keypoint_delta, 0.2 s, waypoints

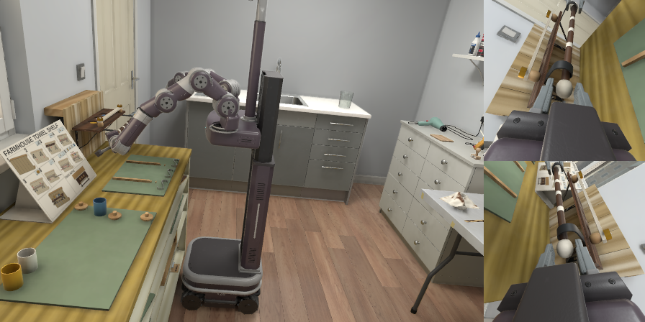R -574 569 1938, -49 18 -85, -34 -94 0, 42. L -573 567 1573, -50 18 85, 34 94 0, 42. Base. Camera 739, 4 37 93, 99 -10 0

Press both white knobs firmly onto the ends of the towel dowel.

R502498511495502503495502503 L502498490497507496493498496 B500500500
